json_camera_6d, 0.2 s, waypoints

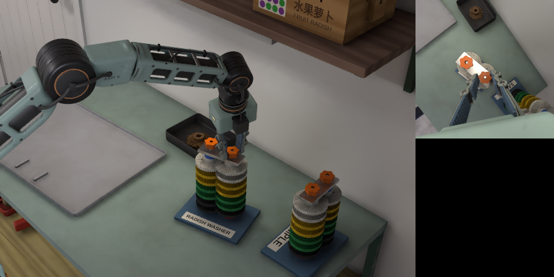R 60 24 1446, 2 57 82, 91 -36 23, 34. Base. Camera 1116, 0 -80 -59
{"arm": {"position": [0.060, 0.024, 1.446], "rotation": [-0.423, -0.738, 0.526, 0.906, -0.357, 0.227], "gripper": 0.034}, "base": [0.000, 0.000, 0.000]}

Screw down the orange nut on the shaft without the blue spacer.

{"arm": {"position": [0.060, 0.023, 1.446], "rotation": [-0.092, -0.802, 0.590, 0.993, -0.120, -0.008], "gripper": 0.031}, "base": [0.000, 0.000, 0.000]}
